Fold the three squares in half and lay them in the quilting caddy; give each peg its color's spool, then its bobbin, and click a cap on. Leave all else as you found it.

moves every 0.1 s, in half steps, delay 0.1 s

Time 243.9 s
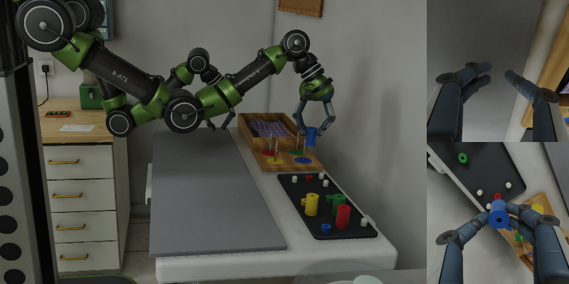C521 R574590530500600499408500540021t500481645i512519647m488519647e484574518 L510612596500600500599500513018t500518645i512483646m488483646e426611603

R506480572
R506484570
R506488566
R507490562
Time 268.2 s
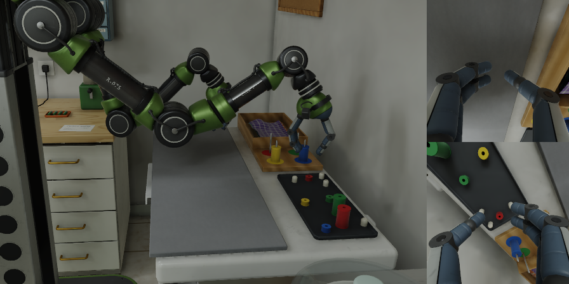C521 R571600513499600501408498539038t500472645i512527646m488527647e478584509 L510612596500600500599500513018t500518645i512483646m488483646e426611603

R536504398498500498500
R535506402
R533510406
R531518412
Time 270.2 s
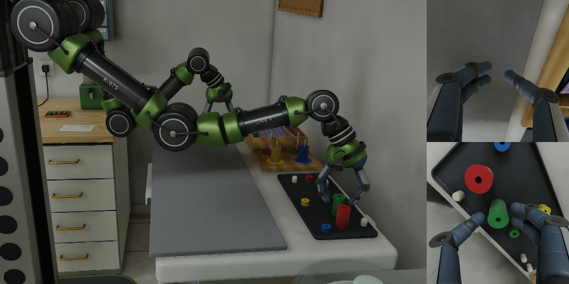C521 R583619480499600500408499539038t500472645i512527646m488527647e482580493 L510612596500600500599500513018t500518645i512483646m488483646e426611603

Rt500504500i500496500m500496500
Rt500505500m500495500
Rt500505500i500496500m500495500
Rt500505500i500496500m500495500
Rt500505500i500496500m500495500
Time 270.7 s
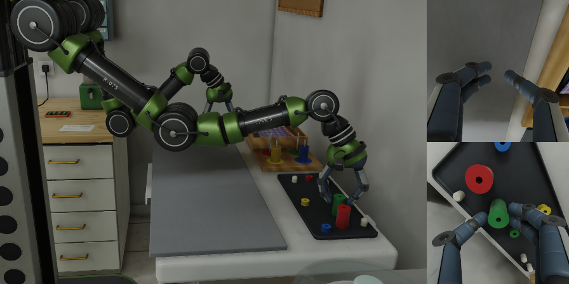C521 R583619480500600500408500539029t500477645i512523646m488522647e482580493 L510612596500600500599500513018t500518645i512483646m488483646e426611603

Rt500505500i500496500m500495500
Rt500505500i500496500m500495500
Rt500501499i500501500m500499499
Rt500504498i500498499m500497498
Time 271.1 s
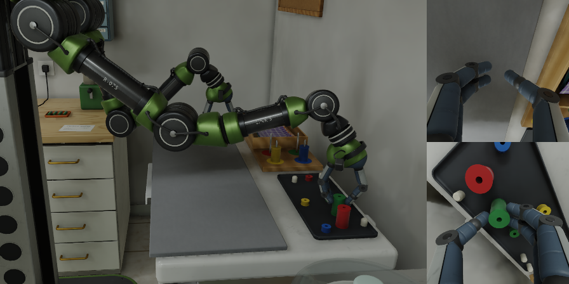C521 R583619480500600500408500539023t500480646i512520647m488519647e482580493 L510611596500600500599500513018t500518645i512483646m488483646e426611603

Rt500507497i500496498m500494497
Rt500509497i500493498m500492498
hold
hold
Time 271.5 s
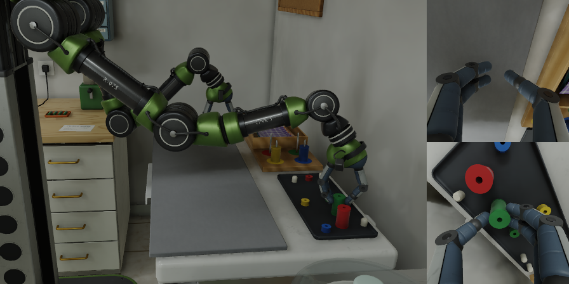C521 R583619480499600500408500539022t500481645i512520646m488519646e482580493 L510612596500600500599500513018t500518645i512483646m488483646e426611603

R496488502
R496476502
R498462502
R498450502
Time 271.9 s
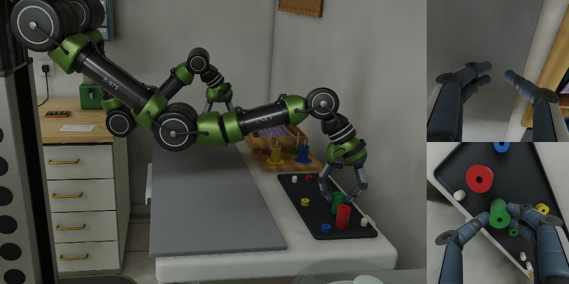C521 R583617480500600500408500539022t500481645i512520646m488519647e482580493 L510612596500600500599500513018t500518645i512483646m488483646e426611603

R498440506
R497434514
R495432526
R494432538
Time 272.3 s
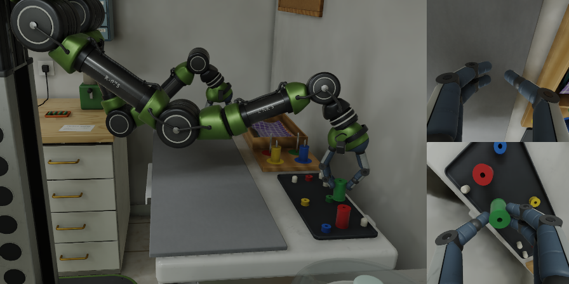C521 R583608481500600500408500539022t500481645i512520646m488519647e484578493 L510612596500600500599500513018t500518645i512483646m488483646e426611603

R493436556
R492442574
R489452590
R489462598
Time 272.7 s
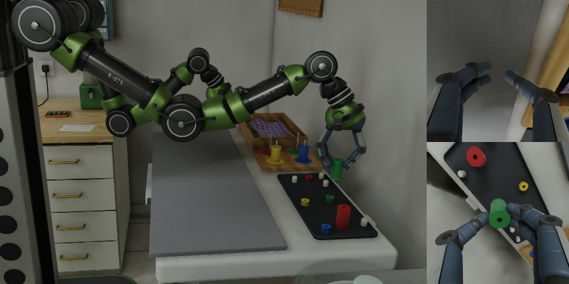C521 R582598491500600500408500539022t500481645i512520646m488519647e486575497 L510612596500600500599500513018t500518645i512483646m488483646e426611603

R489472602498500502500
R488478604
R488484608
R488486612
